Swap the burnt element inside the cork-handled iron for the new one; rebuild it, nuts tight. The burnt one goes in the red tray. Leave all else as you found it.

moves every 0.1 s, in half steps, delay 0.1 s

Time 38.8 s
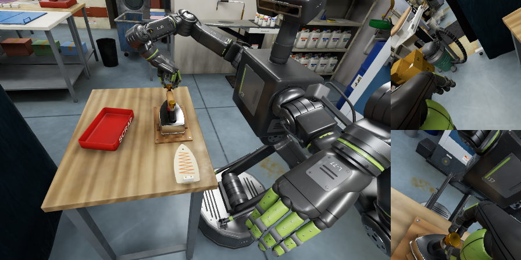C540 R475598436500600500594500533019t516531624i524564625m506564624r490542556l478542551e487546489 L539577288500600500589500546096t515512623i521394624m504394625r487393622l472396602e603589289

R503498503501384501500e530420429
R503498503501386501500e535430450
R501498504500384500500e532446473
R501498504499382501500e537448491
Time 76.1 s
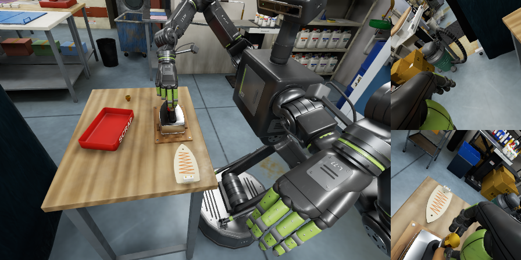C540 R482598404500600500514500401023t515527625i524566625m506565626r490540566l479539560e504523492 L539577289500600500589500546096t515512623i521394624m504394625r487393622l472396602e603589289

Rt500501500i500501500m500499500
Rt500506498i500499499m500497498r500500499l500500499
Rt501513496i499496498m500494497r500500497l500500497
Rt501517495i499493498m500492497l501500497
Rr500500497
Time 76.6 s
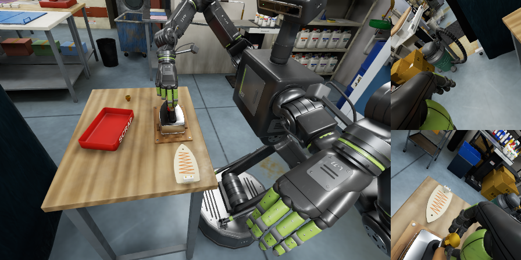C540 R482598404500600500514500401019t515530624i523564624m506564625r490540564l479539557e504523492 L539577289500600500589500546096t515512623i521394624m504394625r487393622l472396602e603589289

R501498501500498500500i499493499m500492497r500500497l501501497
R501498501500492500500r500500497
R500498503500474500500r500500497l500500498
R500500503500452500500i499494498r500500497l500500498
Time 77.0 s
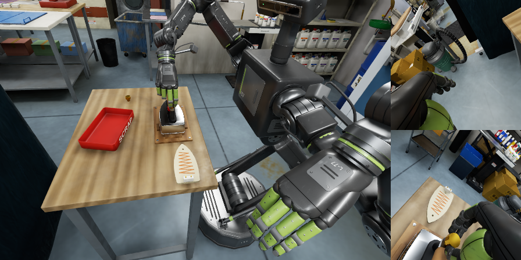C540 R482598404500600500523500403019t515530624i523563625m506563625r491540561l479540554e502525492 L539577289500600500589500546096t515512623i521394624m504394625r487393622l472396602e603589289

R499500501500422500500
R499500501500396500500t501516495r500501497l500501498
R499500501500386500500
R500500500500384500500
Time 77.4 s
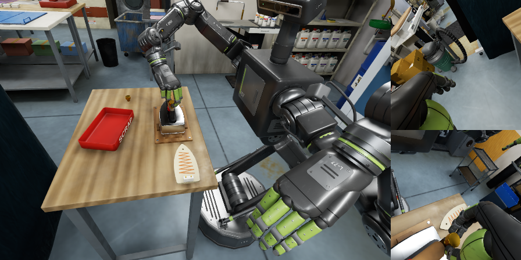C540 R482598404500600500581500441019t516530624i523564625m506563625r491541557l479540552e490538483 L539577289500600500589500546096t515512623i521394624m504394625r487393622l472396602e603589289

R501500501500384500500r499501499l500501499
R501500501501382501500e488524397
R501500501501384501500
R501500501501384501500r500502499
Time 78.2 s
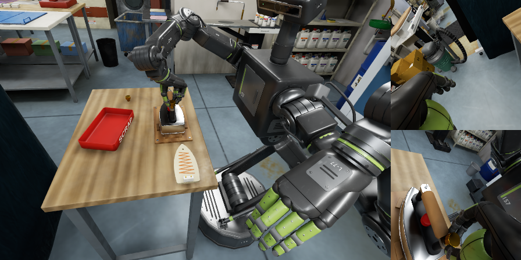C540 R482598404500600500545500589019t516530624i523564625m506563625r490543556l478541551e492539450 L539577288500600500589500546096t515512623i521394624m504394625r487393622l472396602e603589289

R500498503500384500500
R500498503499384501500e526456514
R501498501499384501500e532444525
R503498503500384500500
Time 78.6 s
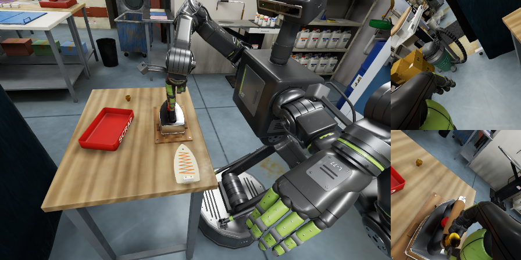C540 R482598404500600500460500592018t516530624i523564625m506563625r490543556l478541551e497530454 L539576289500600500589500546096t515512623i521394624m504394625r487393622l472396602e603589289

R500498503500386500500t499515495e500482564
R500498503500386500500
R500498503500386500500
R500500503500384500500
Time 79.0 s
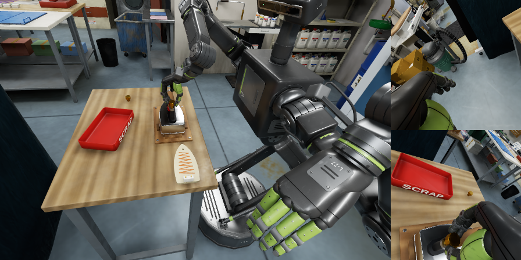C540 R482598404500600500404500529019t515530624i523563625m506563625r490543556l478541551e495529470 L539577289500600500589500546096t515512623i521394624m504394625r487393622l472396602e603589289

R500498503500384500500
R500498503500386500500
R500500503500392500500
R500500503500398500500
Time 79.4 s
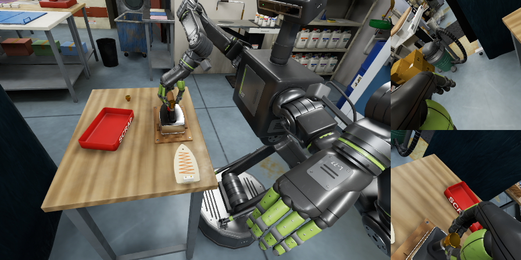C540 R482598404499600501415500447019t515530624i523563625m506563625r490543556l478541551e491540494 L539576289500600500589500546096t515512623i521394624m504394625r487393622l472396602e603589289

R500498503499412499500
R500498503499432499500
R499500501500458500500
hold
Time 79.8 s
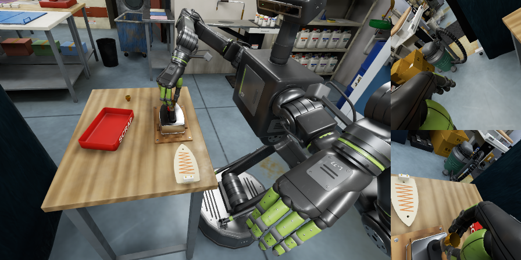C540 R482598404499600500452500412019t515530624i523563625m506563625r490543556l478541551e490549503 L539577289500600500589500546096t515512623i521394624m504394625r487393622l472396602e603589289

hold
hold
R500498503499502499500t500514496i500494498m500493497
R500498503499506499500t500506498i500498499m500497499
R501500501500518500500t500499500i500501500m500501500
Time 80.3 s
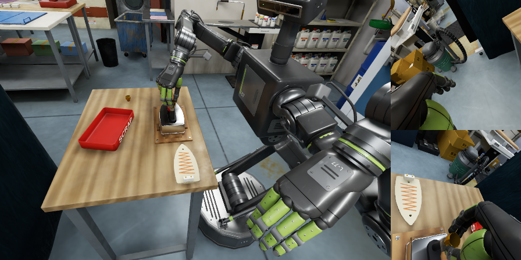C540 R482598404499600500452499412019t515530624i524563625m506564625r490543556l478541551e490550503 L539577289500600500589500546096t515512623i521394624m504394625r487393622l472396602e603589289

R501498501500532500500t500497500i499503500m500502500e504472482
R501498501501552499500t500496500i499505500m500504500
R501498501501570499500m500504500
R501500501500588500500t500497500i500502500m500504500r500499501l500500501
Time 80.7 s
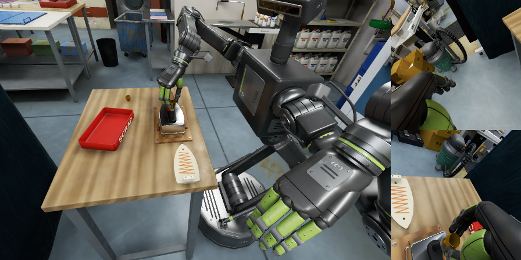C540 R482598404500600500428500430026t515526624i523567625m506567625r490543556l478541551e491542497 L539576289500600500589500546096t515512623i521394624m504394625r487393622l472396602e603589289

R500498500499604501500i501501500r500498504l500499503e508440405
R500498500500610500500i501501501r500499503l501497504
R499496501500612500500r500498506l501498505
R499498501500612500500r500500504e517470391
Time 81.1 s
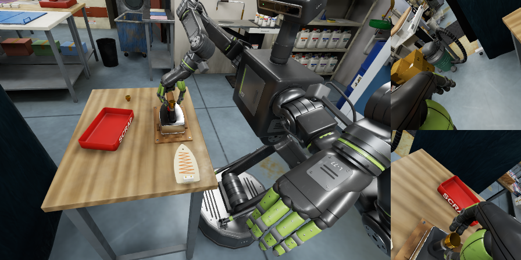C540 R482598404500600500400500500031t515524624i524569625m507570625r490542559l479539554e493532476 L539577288500600500589500546096t515512623i521394624m504394625r487393622l472396602e603589289

R500500503500612500500i500501500r500500504
R500498503501612499500r500500502l500500502
R500500503501612499500r500500502e524490415
R500500500500610500500r500500502l500500502
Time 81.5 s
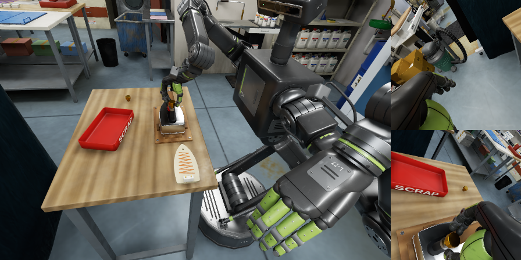C540 R482598404500600500433500574032t515524624i524570625m507570625r490541564l479539558e497529457 L539577289500600500589500546096t515512623i521394624m504394625r487393622l472396602e603589289

R500496500499610501500r500499501e484540454
R500500503500612500500r500499501
R497502506500612500500
R499500504500610500500
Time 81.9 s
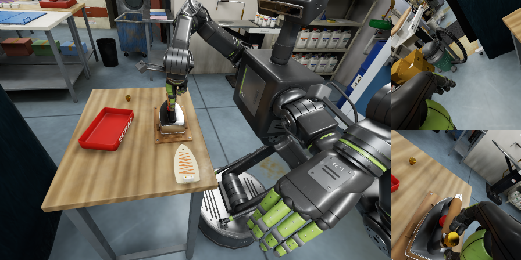C540 R482598404500600501511499599032t515524624i524570625m507570625r490540566l479539559e494536449 L539577289500600500589500546096t515512623i521394624m504394625r487393622l472396602e603589289

R500498503499610499500
R501498504500610500500
R501500504500610500500
R501500504499612501500
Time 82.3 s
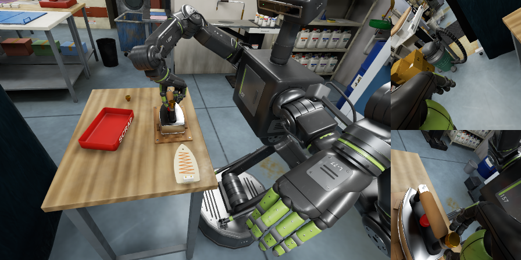C540 R482598404500600501580500559032t515524624i524570625m507570625r490540566l479539559e490540455 L539577288500600500589500546096t515512623i521394624m504394625r487393622l472396602e603589289

R501498504499610501500
R501498504499610501500e494494589
R503498503499612499500
R503496503497612500500
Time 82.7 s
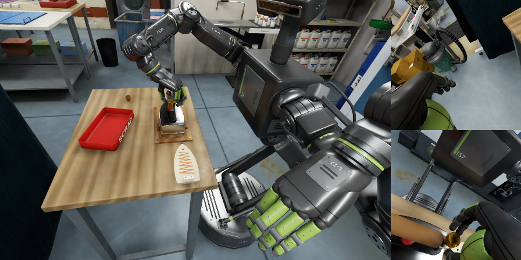C540 R481598404500600501598501480032t515524624i524570625m507570625r490540566l479539559e489538473 L539577289500600500589500546096t515512623i521394624m504394625r487393622l472396602e603589289

R503496503499610501500
R503498503499610501500
R503498503499606501500
R503496503499588501500e550452540
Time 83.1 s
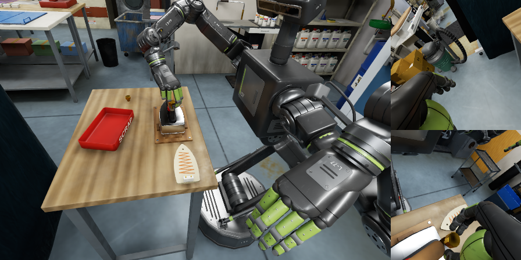C540 R481598404500600501551501414032t515524624i524570625m507570625r490540566l479539559e499528489 L539577289500600500589500546096t515512623i521394624m504394625r487393622l472396602e603589289

R503496503499562501500
R503498503499532501500
hold
R500500503500502500500
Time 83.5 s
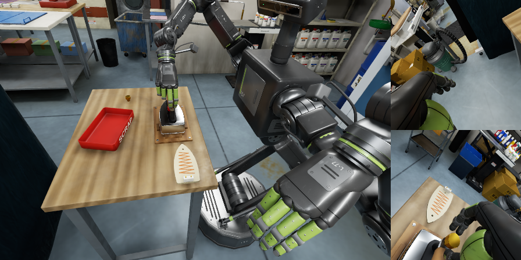C540 R482598404500600500514500401032t515524624i524570625m507570625r490540566l479539559e504522492 L539577288500600500589500546096t515512623i521394624m504394625r487393622l472396602e603589289

hold
hold
Rt500504501i500495500m500495500
hold
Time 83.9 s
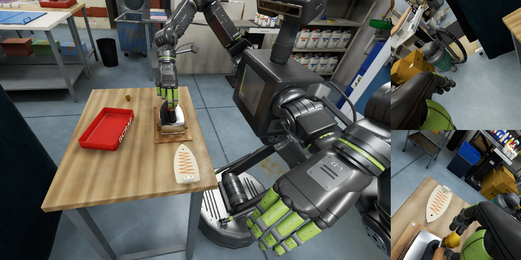C540 R482598404500600500514500401030t515524624i524569626m507569625r490540566l479539559e504522492 L539577289500600500589500546096t515512623i521394624m504394625r487393622l472396602e603589289

Rt500504500i500494500m500495500
Rt500505500i500495500m500495500
Rt501506498i499497499m500497499
Rt501512497i499496499m499495498r500500497l500501498
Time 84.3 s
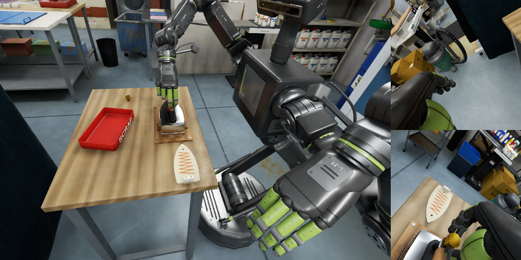C540 R482598404500600501514501401020t515529624i524564625m507564625r490540566l479539559e504522492 L539577289500600500589500546096t515512623i521394624m504394625r487393622l472396602e603589289

Rt502517494i499493497m499493496l501500497
Rr500500497l501501497
R500498500t501516495i499492498m500492497r500500497l501501498
R500498500500498500500r500500497l500500498
R500496500500492500500r500500497l500500498
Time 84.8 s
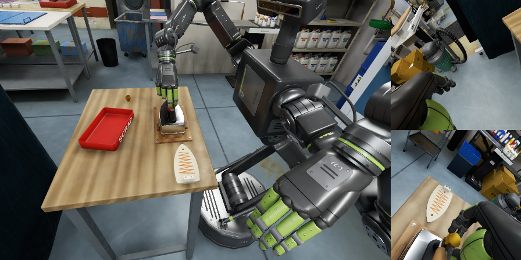C540 R482598404500600501514501401018t515530624i524563625m506564625r490540561l479540556e504522492 L539576289500600500589500546096t515512623i521394624m504394625r487393622l472396602e603589289

R499498501500474500500r500500497l500500498
R499498501500450500500
R499498501500422500500t501517495r500501498l500501498
R499498501500398500500
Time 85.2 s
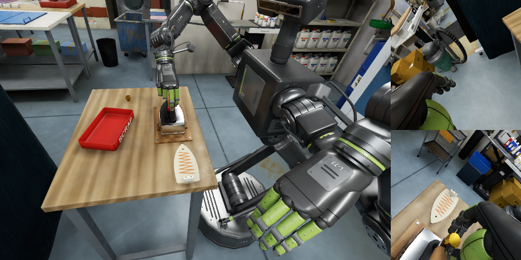C540 R482598404500600501541501409018t515530624i524563625m506564625r491540558l479540553e496531490 L539576289500600500589500546096t515512623i521394624m504394625r487393622l472396602e603589289

R499498501500386500500
R500498500500382500500r499501499l500501499
R500498500500382500500e476532399
R500498500500384500500
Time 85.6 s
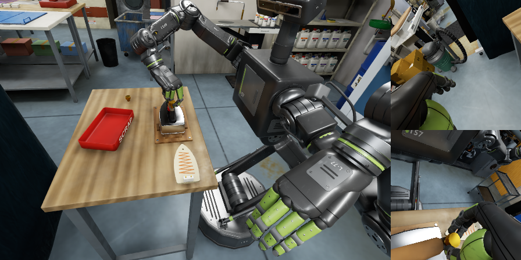C540 R481598404499600500595501470018t516530624i524563625m506564625r490541557l478542552e487541472 L539577288500600500589500546096t515512623i521394624m504394625r487393622l472396602e603589289

R501498501500384500500t499516495r500501499
R501498501503384500500
R501498501503384500500e517496425
R503498500501382501500e534466436
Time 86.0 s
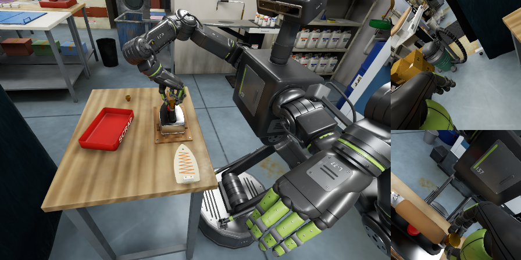C540 R481598404500600500585500553018t516530624i524563625m506564625r490542556l478542551e488544455 L539577288500600500589500546096t515512623i521394624m504394625r487393622l472396602e603589289

R503498500501382501500e537456456
R503498503501382501500
R503498503500382500500
R501498501500384500500e527454512
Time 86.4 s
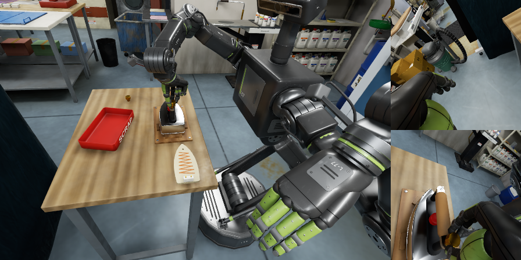C540 R482598404500600500514500599018t515530624i524563625m506564625r490542556l478542551e493537451 L539577288500600500589500546096t515512623i521394624m504394625r487393622l472396602e603589289

R503498503500384500500e533442523
R503498503500382503500
R503498503500382500500
R501498504500384500500e494492578
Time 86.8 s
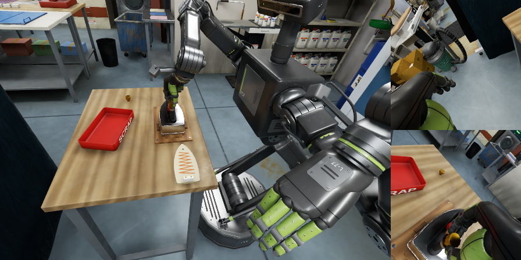C540 R482598404500600500433500574018t515531624i524563625m506564625r490542556l478542551e496529460 L539577288500600500589500546096t515512623i521394624m504394625r487393622l472396602e603589289

R500498503500384500500
R501498504500384500500
R501498504499386499500
R500498503499386499500
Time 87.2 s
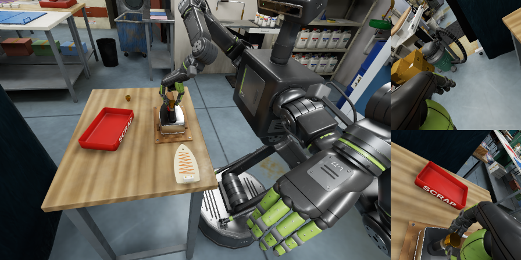C540 R482598404500600501400500497018t515530624i524563625m506564625r490542556l478542551e493533482 L539577289500600500589500546096t515512623i521394624m504394625r487393622l472396602e603589289

R500498503499390501500
R500498503499396501500
R500498503499412499500
R499498501499432499500
